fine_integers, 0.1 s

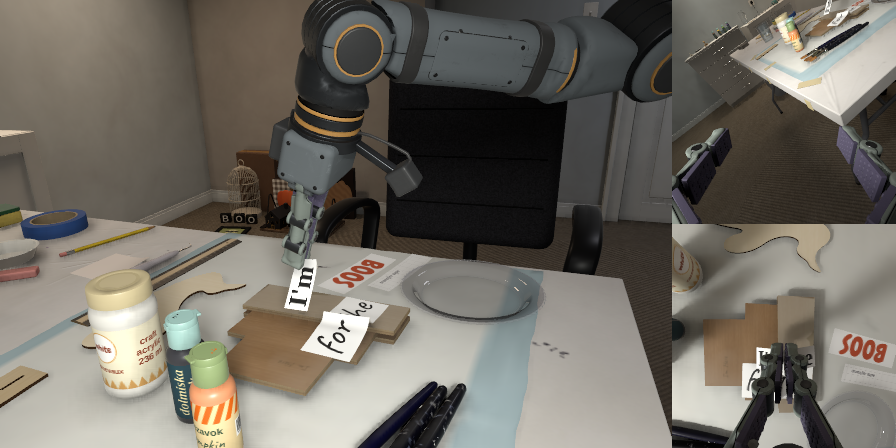R 520 -483 100, 15 -33 -93, -72 -68 12, 1. L 559 112 86, 37 -88 -30, -88 -22 -43, 106. Camera 665 -5 300, -35 -88 -33, -92 38 -4
52003,-48271,9969,26437,-11082,3855,138,55884,11170,8601,15279,-16428,15494,10600

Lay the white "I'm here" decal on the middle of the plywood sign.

52010,-48302,8323,26435,-11084,3848,0,55885,11155,8610,15267,-16426,15507,10600
